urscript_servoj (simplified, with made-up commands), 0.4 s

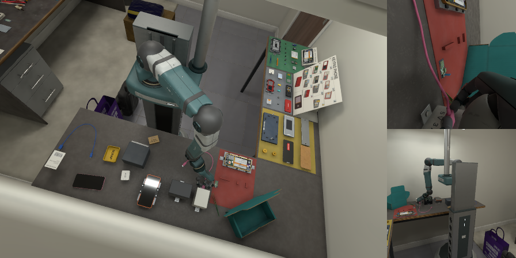R joints -50 81 106 -57 -56, 396 370 41, 65 -1 -76, -3 100 -4, 4, tips 21 34 107, 19 60 108, 7 45 63. Torso joints 869. Base. Camera 591 208 1102, -45 2 -89, -22 97 14
servoj([-0.8712, 1.4069, 1.8476, -1.0010, -0.9856])
rq_move(245)
set_thumb([0.021, 0.034, 0.107])
set_index([0.019, 0.060, 0.108])
set_middle([0.007, 0.045, 0.063])
set_torso([0.869])
set_base([0.000, 0.000, 0.0000])

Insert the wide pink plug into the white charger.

servoj([-0.8719, 1.4075, 1.8425, -0.9977, -0.9826])
rq_move(221)
set_thumb([0.020, 0.026, 0.107])
set_index([0.018, 0.067, 0.108])
set_middle([0.007, 0.044, 0.066])
set_base([0.000, 0.000, -0.0009])
